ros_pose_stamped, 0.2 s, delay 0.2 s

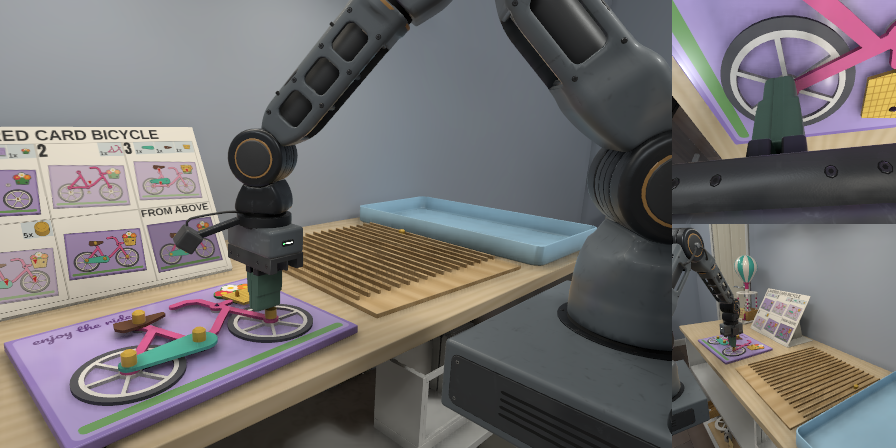R 414 270 54, 0 1 -100, 100 6 0, 0. Base. Camera -81 584 291, 73 -65 -23, -66 -75 2
pose: {position: {x: 0.4142, y: 0.2700, z: 0.0536}, orientation: {x: -0.686, y: -0.727, z: -0.003, w: 0.003}}
gripper: {position: 0.0000}
base: {forward: 0.0000, left: 0.0000, turn_left: 0.000}

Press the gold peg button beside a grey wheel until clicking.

pose: {position: {x: 0.4144, y: 0.2703, z: 0.0348}, orientation: {x: -0.686, y: -0.727, z: -0.004, w: 0.003}}
gripper: {position: 0.0004}
